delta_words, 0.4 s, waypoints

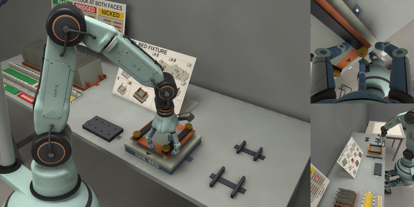R 12 751 828, 0 100 0, -38 0 -92, 70, tips 0 -43 146, 37 22 146, -37 21 146. Base. Camera 853, -2 56 83, 100 4 0

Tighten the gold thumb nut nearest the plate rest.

R left 11 up 65 near 15 close 1t500500500i500500500m500500500
